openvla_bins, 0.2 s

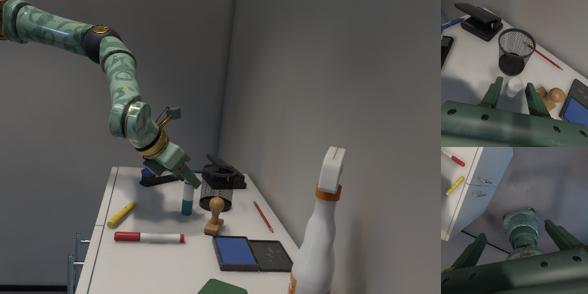R -452 -151 696, -12 96 24, -58 13 -80, 110. L -73 73 938, 49 60 63, 62 26 -74, 44. Camera 394, 11 -96 -24

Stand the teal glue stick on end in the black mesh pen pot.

128 128 128 128 128 128 255 129 127 128 128 128 128 102
